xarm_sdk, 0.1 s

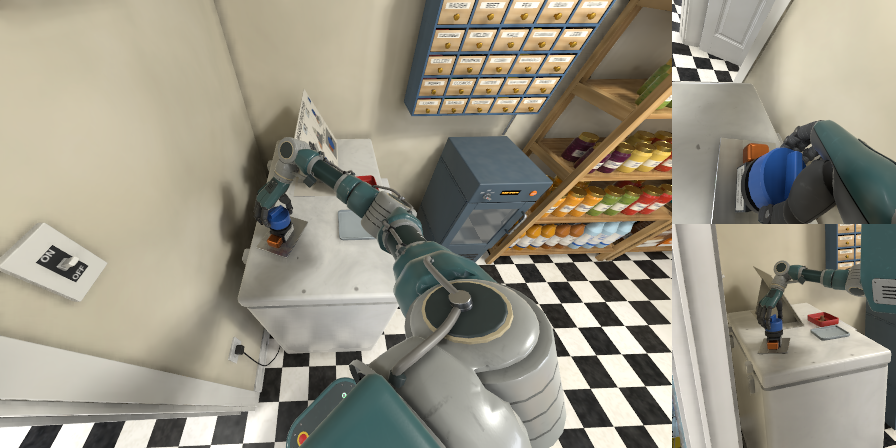R 602 -217 103, 3 -1 -100, 3 100 -1, 67, tips 16 2 125, 21 84 125, 5 85 125, -12 80 122, -28 82 109. Base. Head -40 50. Camera 111 -54 652, 49 -41 -77, -64 -77 0
arm.set_servo_cartesian([602.4, -216.9, 103.0, -179.7, 1.6, 178.3])
arm.set_gripper_position(594)
arm.move_thumb(15.7, 2.4, 124.7)
arm.move_index(21.3, 84.0, 125.1)
arm.move_middle(4.6, 85.0, 125.0)
arm.move_ring(-12.0, 80.1, 121.9)
arm.move_little(-27.9, 82.2, 109.2)
base.move(0.0, 0.0, 0.0)
head.move(-40.0, 50.2)

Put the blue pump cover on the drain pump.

arm.set_servo_cartesian([603.5, -214.7, 99.4, -179.7, 1.6, 148.3])
arm.set_gripper_position(462)
arm.move_thumb(15.0, 25.0, 124.0)
arm.move_index(20.2, 72.2, 124.6)
arm.move_middle(3.8, 78.4, 124.4)
arm.move_ring(-11.8, 79.8, 121.8)
base.move(0.0, 0.1, 0.0)
